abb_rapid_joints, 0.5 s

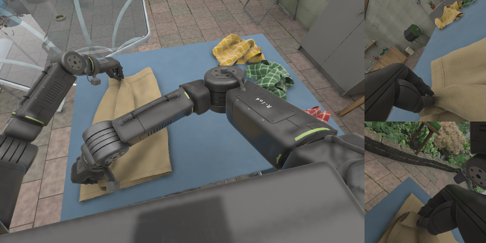R joints 69 -2 -95 111 56 -59 23, 250 205 856, -1 -1 -100, -5 100 0, 0, tips 12 32 104, 18 43 106, 4 45 105, -11 39 102, -23 40 92. L joints 52 31 -48 72 74 -51 -28, 651 137 846, 14 -16 -98, -65 73 -21, 0, tips 13 -31 105, 18 -43 106, 3 -40 105, -11 -38 102, -24 -40 92. Torso joints 677. Base. Head -12 60. Camera 119 -12 1330, 49 -10 -87, -21 -98 0
T_ROB_R: MoveAbsJ [69.4,-2.1,-95.1,110.6,55.6,-58.9,23.4], vmax, fine, tool0;
T_ROB_R: g_MoveTo 0.0;
T_ROB_R: Set_thumb [11.5,31.6,104.4];
T_ROB_R: Set_index [18.2,43.2,105.8];
T_ROB_R: Set_middle [3.7,44.6,105.5];
T_ROB_R: Set_ring [-10.8,39.0,102.3];
T_ROB_R: Set_little [-22.8,40.0,91.6];
T_ROB_L: MoveAbsJ [52.1,31.2,-47.9,71.7,74.4,-51.3,-28.0], vmax, fine, tool0;
T_ROB_L: g_MoveTo 0.0;
T_ROB_L: Set_thumb [13.2,-31.4,104.8];
T_ROB_L: Set_index [18.2,-42.7,105.7];
T_ROB_L: Set_middle [3.3,-40.5,105.0];
T_ROB_L: Set_ring [-10.8,-38.5,102.5];
T_ROB_L: Set_little [-23.6,-40.1,91.6];
Set_torso [677.2];
Set_base [0.0,0.0,0.0];
Set_head [-11.9,60.1];

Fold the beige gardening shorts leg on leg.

T_ROB_R: MoveAbsJ [68.5,-2.2,-95.2,110.5,53.9,-59.2,23.8], vmax, fine, tool0;
T_ROB_R: Set_thumb [19.1,73.8,75.4];
T_ROB_R: Set_index [14.8,18.5,91.3];
T_ROB_R: Set_middle [4.0,31.4,98.9];
T_ROB_R: Set_ring [-10.5,38.5,102.6];
T_ROB_R: Set_little [-22.6,40.5,91.6];
T_ROB_L: MoveAbsJ [52.5,31.0,-48.1,71.1,74.5,-51.9,-28.3], vmax, fine, tool0;
T_ROB_L: Set_thumb [19.8,-73.4,76.3];
T_ROB_L: Set_index [14.2,-15.5,89.6];
T_ROB_L: Set_middle [4.6,-28.6,97.8];
T_ROB_L: Set_ring [-10.6,-37.8,101.7];
T_ROB_L: Set_little [-23.5,-40.1,91.6];
Set_head [-12.1,60.0];
